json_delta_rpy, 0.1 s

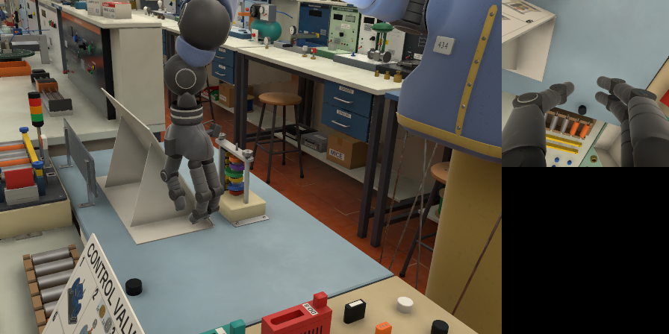R 872 -12 135, -2 -1 -100, -29 96 0, 38, tips 0 -31 177, 15 29 178, -15 29 178. Base. Camera 1208 801 567, -47 -80 -37, -87 49 3

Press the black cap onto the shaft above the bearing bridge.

{"arm": {"position": {"x": 23.1, "y": 5.9, "z": -11.1}, "rotation": {"roll": 0.1, "pitch": 0.0, "yaw": 2.2}}}
